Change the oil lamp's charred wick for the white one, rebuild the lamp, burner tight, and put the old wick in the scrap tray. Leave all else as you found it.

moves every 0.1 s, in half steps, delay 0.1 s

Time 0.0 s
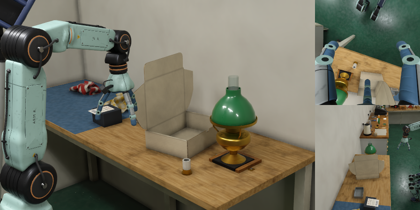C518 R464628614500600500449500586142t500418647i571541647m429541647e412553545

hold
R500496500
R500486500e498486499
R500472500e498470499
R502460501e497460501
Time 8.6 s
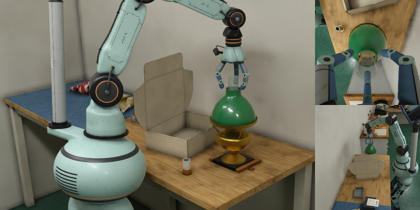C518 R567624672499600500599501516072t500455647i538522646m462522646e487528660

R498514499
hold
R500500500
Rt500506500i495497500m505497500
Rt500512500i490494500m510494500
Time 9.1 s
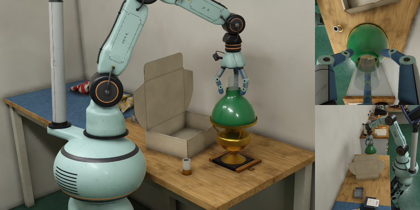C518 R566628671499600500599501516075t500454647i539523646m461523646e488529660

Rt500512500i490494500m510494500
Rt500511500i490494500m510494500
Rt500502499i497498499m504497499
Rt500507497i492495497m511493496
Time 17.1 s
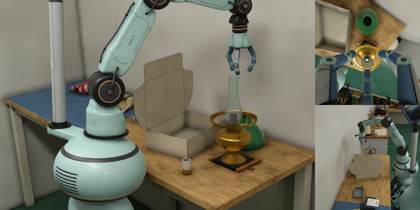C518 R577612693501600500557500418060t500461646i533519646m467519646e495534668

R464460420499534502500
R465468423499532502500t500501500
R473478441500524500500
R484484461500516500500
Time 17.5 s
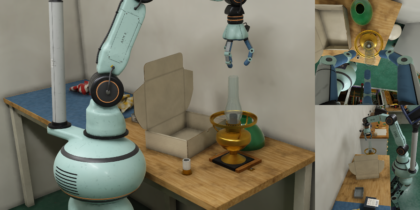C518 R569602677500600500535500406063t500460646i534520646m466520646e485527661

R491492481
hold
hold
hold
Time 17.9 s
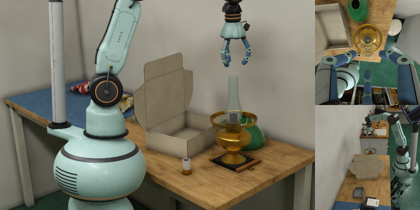C518 R566600671500600500528500404062t500461647i534520646m466520646e481526659

hold
R501516498
R501534498
R500552500t500504499i495497499m505497499
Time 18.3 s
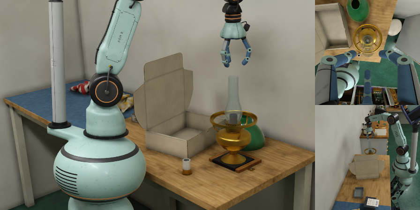C518 R567601671500600500528500404062t500461647i534520646m466520646e482526659

R500562500t500501500i500500501m500500501
R500560500t500504500i496497500m504497500
R500548500t500498501i501501501m498501501
R498536499t500498500m499501500
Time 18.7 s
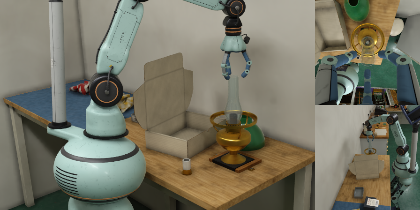C518 R567614671500600500528500404058t500464646i532519646m468518646e484527659

R498526499i502501500
R500514500
hold
hold
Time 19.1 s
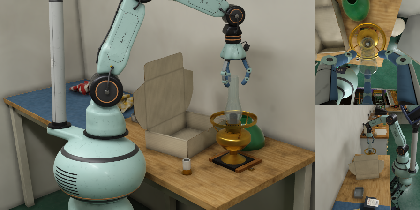C518 R567620671500600500528500404060t500462646i533519647m467519646e486528660

Rt500505500i495497500m505497500
Rt500511500i490494500m510494500
Rt500511500i490494500m510494500
Rt500512500i490494500m510494500
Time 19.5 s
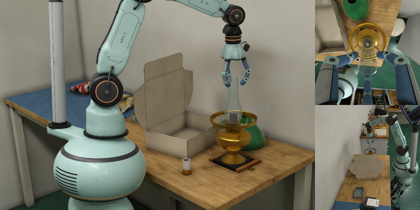C518 R567620671500600500528500404046t500469646i527515647m473516647e486528660

Rt500502500i496498499m503498499
Rt500503498i493496497m507496497
Rt500507496i488493494m512493494
Rt500509496i487493494m513493494
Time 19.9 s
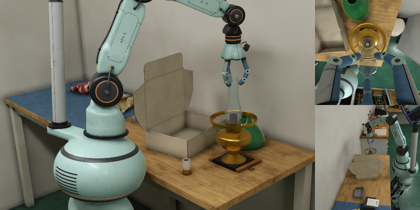C518 R567620671500600500528500404037t500473646i523513646m477513646e486528660

hold
Ri488494495m512494495
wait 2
R500482500
R500462500
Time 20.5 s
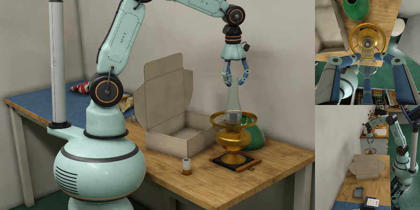C518 R567620671500600500528500404036t500474646i522513646m477512646e486528660

R500438500
R504422501500502500500
R526424502500508500500
R554436504499514502500
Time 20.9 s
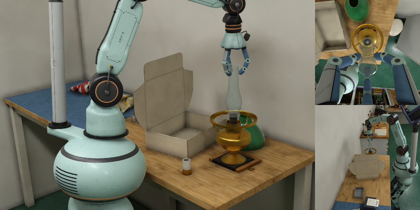C518 R567607671500600500528500404036t500474646i522513646m477512646e483526659

R580472506499520502500
R597506506500526500500
R600528505501530498500
R594540506501530498500
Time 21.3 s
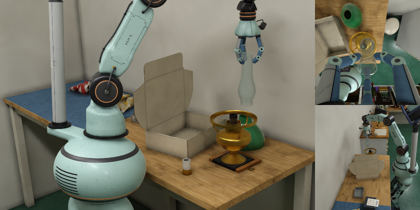C518 R583600672499600499513500401036t500474646i522513646m477512646e497534660

R583556505500530500500
R568574505500532500500
R549590504500532497500
R533596502500528497500
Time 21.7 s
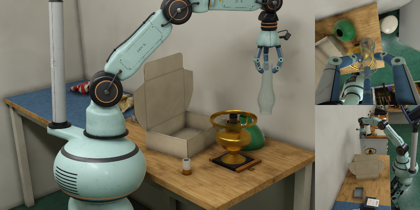C518 R601612673498600500489500401036t500474646i522513646m477512646e516550662

R523598502500526497500i489493495m513495495
R519600501501528498500
R519600501501528498500
R517598500501524498500
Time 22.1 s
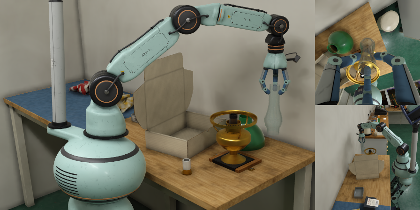C518 R607634674499600500468499405036t500474646i523512646m478513646e523558663

R512588501500516500500
R507576500498508499500
R503554500
R497532500
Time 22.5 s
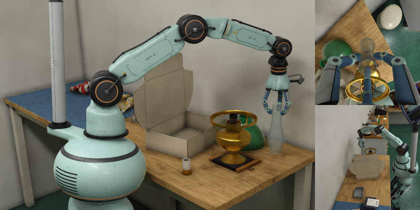C518 R610654674499600500456499410036t500474646i523512646m478513646e528566663

R499520502
R500516500
R500510500
hold
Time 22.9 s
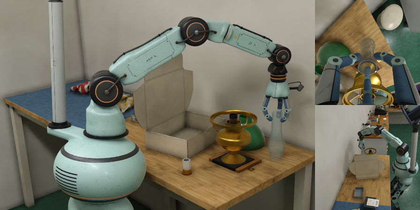C518 R610660674500600499456499410036t500474646i523512646m478513646e529568664

hold
Rt500504499i494497498m506497498
Rt500499500i499500500m500499500
Rt500498500i502501500m498501500
Rt500496500i503502500m497502500
Rt500493500i507504500m494504500
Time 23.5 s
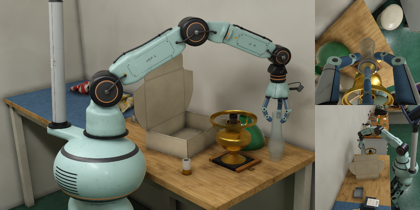C518 R610660674500600499456499410039t500473646i524513646m476514646e529568664

Ri506504500m494504500
hold
Rt500498500
Rt500499500
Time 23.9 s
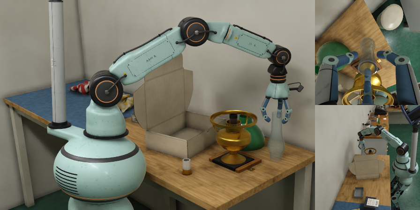C518 R610660674500600499456499410053t500466646i530517646m470517646e529568664

Rt500499500
Rt500499500
Rt500500501
Rt500500501
R500490500
R500474500
R496452499
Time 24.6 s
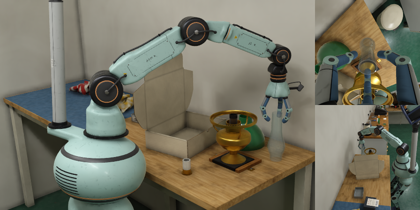C518 R610659674500600499456499410055t500465647i531517646m470518646e529568664

R488428499
R470426498502512501500t500498500i501501500m498501500
R442438495502528501500
R419462493500540500500t500496500i503502500m497502500
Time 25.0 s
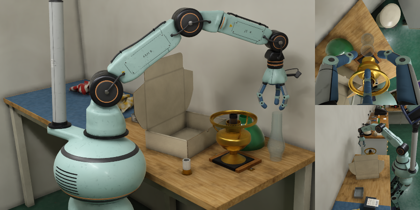C518 R605644674500600500450500414056t500464647i531518646m469518646e524560663

R406484494500544500500
R403498494499544502500t500496500i504502500m497502500
R403502494499544502500t500498500
R406504494500544503500t500497500i503502500m496502500
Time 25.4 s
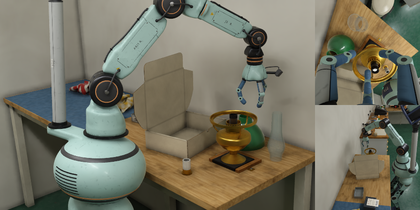C518 R584641672500600500424500435064t500459647i535520646m466520646e509542662

R410506494500542503500
R429516496499536502500t500497500i502502500
R462526497500526500500
R490524497500516500500t500499500
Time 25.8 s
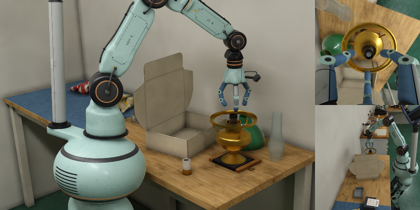C518 R567644671500600500408500460070t500457647i537522646m463522646e496533662

R500512500i501500500
R500504500
R500500500
hold
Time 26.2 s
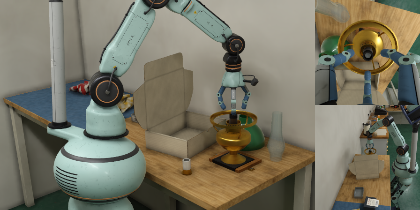C518 R567646671500600500407500464071t500456647i538522646m463522646e496533662

R500510500
R500530500
R500548500t500501500i499500500
R502558501
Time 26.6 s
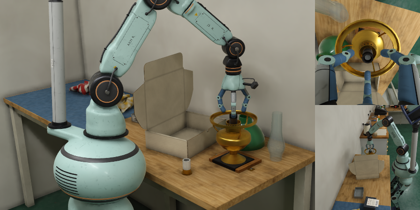C518 R567650671500600500407500464071t500456647i538522646m463522646e498534662

R502554501
R500542500
R498524499
hold
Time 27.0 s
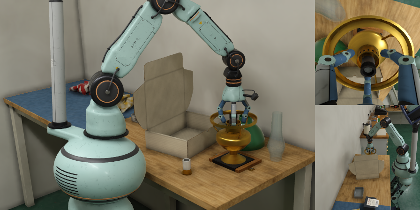C518 R567661671500600500407500464070t500457647i537522646m463522646e503539663

R500502500
Rt500506500i495497501m505497501
Rt500512500i490494501m510494501
Rt500512500i490494500m510494500
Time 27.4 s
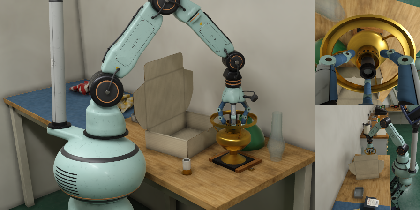C518 R567662671500600500407500464065t500460647i535520647m465521647e504539663

Rt500502499i498498499m502499499
Rt500508497i489493496m511494496
Rt500519493i476486489m524486490
Rt500528488i465480480m534480481
Ri466480481
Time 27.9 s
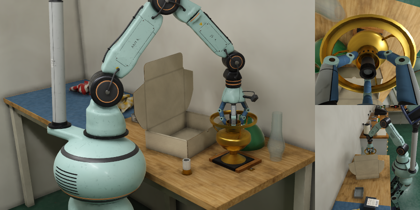C518 R567662671500600500407500464052t500467646i530518646m471517646e504539663

Rm533481482
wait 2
R500496500500478500500
R499496502500450500500
R499496502500422500500
R498496503500402500500i469477482m535484482
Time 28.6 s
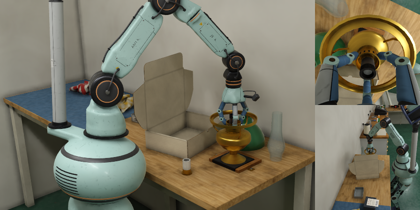C518 R567662671500600500415500448052t500467646i528519646m469516646e504539663

R496496502500392500500
R496496499500390500500
R496496499500392500500
R496496499500390500500
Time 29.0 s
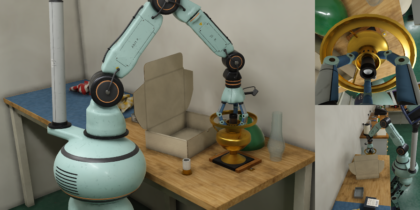C518 R566662671500600500477500403051t500467646i530517646m471517646e504539663

R497496498500390500500
R497496498500392500500
R497496498500390500500
R497496498497392500500
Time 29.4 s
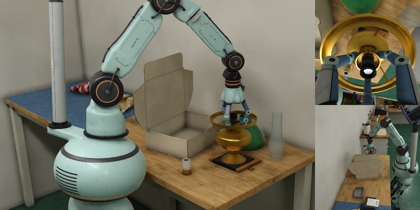C518 R566662671500600500557500418052t500467646i530517646m471518646e504539663

R496496495497392500500
R498496496500392500500
R498496496500390500500i466480481m531480482
R498496496500390500500
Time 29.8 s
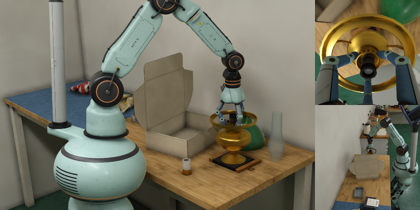C518 R566662671500600500599500486052t500468646i531517646m472518646e504539663

R498496496499390502500
R501496496500388500500
R501496496500390500500
R501496496498390499500
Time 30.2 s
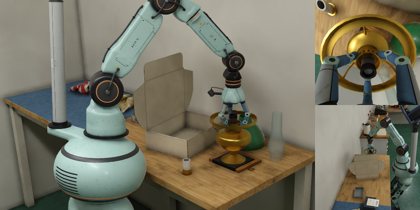C518 R566661671499600501577500564051t500468646i530518646m471517646e504539663

R502496497498390499500
R502496497500392500500
R502496497500390500500
R503496500498390499500
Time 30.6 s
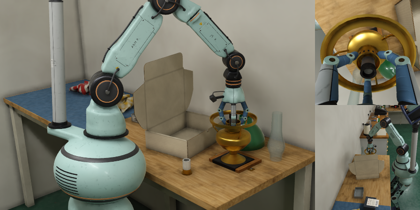C518 R566661670499600500504500600052t500468646i530518646m471517646e504539663

R503496500498390499500
R503496500500390500500
R503496500501390498500
R502496501501396498500
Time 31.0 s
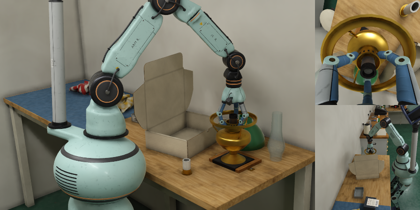C518 R567661671499600500429500570051t500468646i530518646m471517646e504539663

R502496501500414500500
R502496501500440500500
R502496501501466498500
Ri467478481m533482482
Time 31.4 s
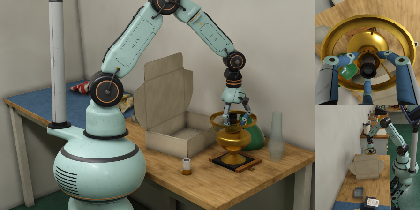C518 R567661671499600500401499513051t500468646i530518646m471517646e504539663

hold
hold
Rt500513496i481488493m517490494
Rt500499500i499500500m500499500
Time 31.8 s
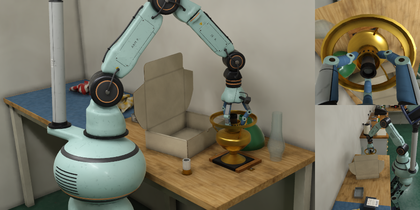C518 R567661671500600500400500508052t500468646i530518646m471518646e504539663

Rt500498500i501501500m498501500
Rt500496500i503502500m497501500
Rt500496500i503502500m497501500
hold
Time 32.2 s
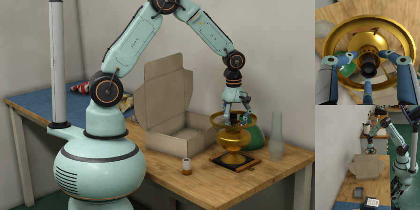C518 R567661671500600500400500508059t500464646i534520647m468520647e504539663

Ri501500500
Rt500498500m498500500
R498502499500512500500
R497502498500534500500
R497502498500564500500t500499501
